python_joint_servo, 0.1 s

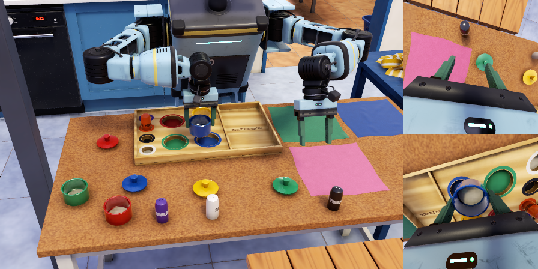R joints 123 33 -91 120 -88 90 -92, 412 -105 102, 1 0 -100, -1 -100 0, 75. L joints 125 37 -88 90 73 -80 55, 648 202 163, 43 0 -90, 0 -100 0, 69. Torso joints 367. Base. Camera 1542 -266 838, -82 12 -57, 15 99 0
right.servo_j([2.140, 0.581, -1.584, 2.103, -1.539, 1.563, -1.607])
right.gripper.move(0.075)
left.servo_j([2.173, 0.650, -1.529, 1.580, 1.279, -1.397, 0.953])
left.gripper.move(0.069)
torso.move(0.367)
base.move(0.000, 0.000, 0.000)

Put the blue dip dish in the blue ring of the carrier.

right.servo_j([2.110, 0.511, -1.599, 2.085, -1.577, 1.546, -1.571])
right.gripper.move(0.070)
left.servo_j([2.173, 0.650, -1.529, 1.580, 1.279, -1.397, 0.954])
